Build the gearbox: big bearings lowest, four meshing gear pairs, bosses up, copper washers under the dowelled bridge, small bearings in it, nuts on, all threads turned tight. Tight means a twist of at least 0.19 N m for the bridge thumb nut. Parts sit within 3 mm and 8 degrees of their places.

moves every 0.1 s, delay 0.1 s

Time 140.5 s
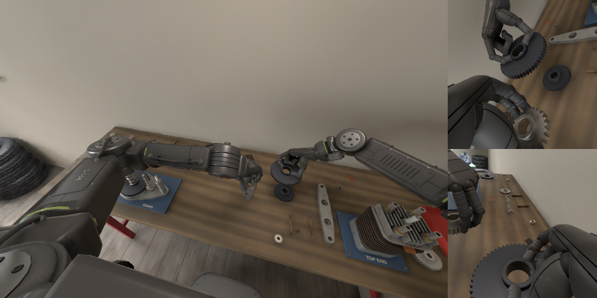C546 R554612331461585466435500576020t515517592i515561592m505538552r492536547l482535543e616568262 L521612319500600500423500436039t513489605i521437605m505437605r491464547l482465543e428577316

B494575500
B494575500
B494575500
Lt503480497i498510499m499508498 B494574500
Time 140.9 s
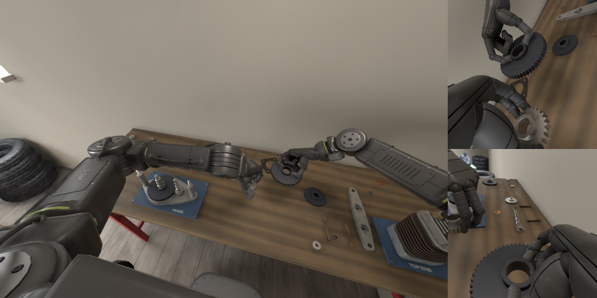C546 R555612331461585466435500576020t515517592i515561592m505538552r492536547l482535543e617568261 L521612319500600500423500436039t513489605i521437605m505437605r491464547l482465543e429577316

B495571500
B495567500
B495563500
B496559500
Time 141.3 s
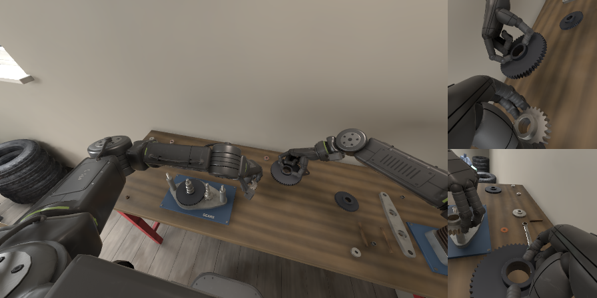C546 R555612331461586466435500576020t515517592i515561592m505538552r492536547l482535543e618568261 L521612319500600500423500436039t515488605i520436606m505437605r491464547l482465543e429577316

Lt500481496i498512497 B496554500
B496547500
B497540500
Rt504525487 B498533500
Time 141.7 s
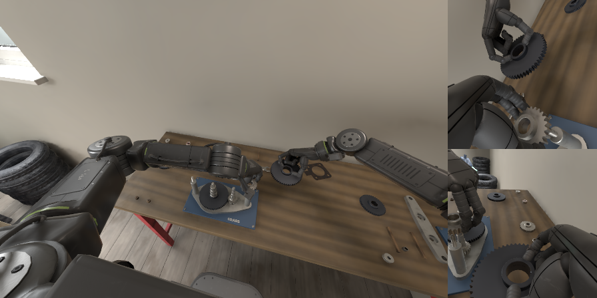C547 R555612331461586466435500576020t515517592i515561592m505538552r492536547l482535543e618568261 L521612319500600500423500436039t514489605i520437606m504437605r491464547l482465543e429577316

Lt500480496i499510498 B498525500
B498517500
B499509500
hold
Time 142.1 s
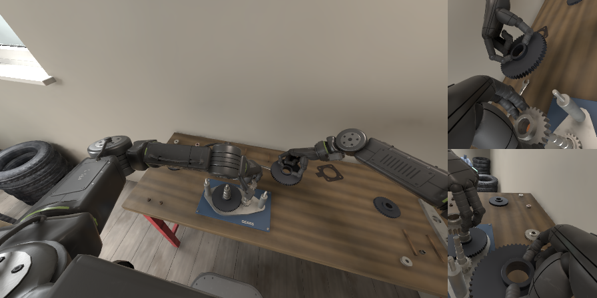C547 R555612331461586466435500576020t516517592i515561592m505538552r492536547l482535543e618568261 L521612319500600500423500436039t513489604i519437605m504437605r491464547l482465543e429577316

hold
hold
hold
hold
